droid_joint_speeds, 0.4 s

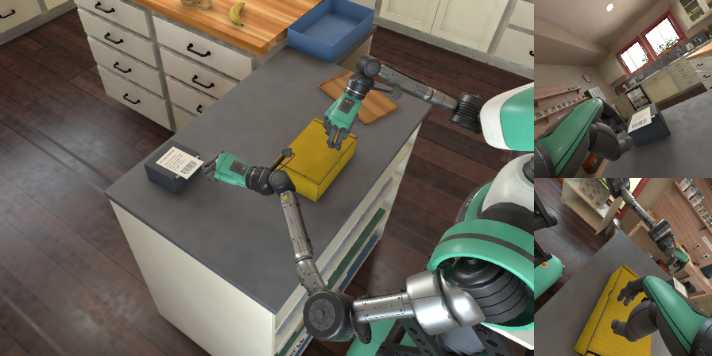R joints 50 37 -32 95 82 -91 -52, 497 -144 969, 6 -2 -100, 2 100 -2, 33, tips 15 23 125, 24 71 126, 6 70 125, -10 40 66, -21 39 60. L joints 50 29 -50 87 -19 -54 76, 708 162 975, 66 5 -75, -72 -21 -66, 5, tips 15 -32 123, 16 -60 124, 6 -44 74, -10 -40 65, -21 -39 59. Torso joints 276. Base. Camera 125 715 1871, 39 -52 -76, -81 -59 0

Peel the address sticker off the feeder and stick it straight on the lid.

[0.00, 0.00, 0.00, 0.00, 0.00, 0.00, 0.00, 0.65, 0.000, 0.000, 0.000, 0.000, 0.000, 0.000, 0.000, 0.000, 0.000, 0.000, 0.000, 0.000, 0.000, 0.000, 0.000, -0.11, -0.29, -0.01, -0.71, -1.48, 0.42, 1.21, 0.88, 0.000, 0.009, 0.002, -0.002, -0.011, 0.002, 0.000, 0.000, 0.000, 0.000, 0.000, 0.000, 0.000, 0.000, 0.000, 0.000, 0.000, 0.000, 0.000]
